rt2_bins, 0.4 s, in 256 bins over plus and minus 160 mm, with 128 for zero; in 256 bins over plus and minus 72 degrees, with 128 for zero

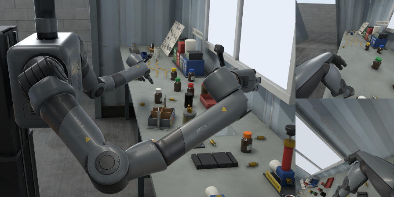R 614 -65 403, -8 97 -22, 100 7 -7, 96, tips 17 -13 122, 29 106 123, 6 107 125, -18 107 121. L 397 857 125, 56 26 -79, 42 -91 0, 66, tips 17 -5 124, 27 -88 125, 6 -88 125, -13 -40 67. Base. Camera 305 -1102 692, 4 94 -33, 100 -5 0

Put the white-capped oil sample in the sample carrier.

0 128 128 128 128 128 128 0 128 128 128 128 128 128 128 128 128 128 128 128 140 100 128 128 128 128 79 128 128 128 128 128 128 128 128 128 128 128 128 128 128 128
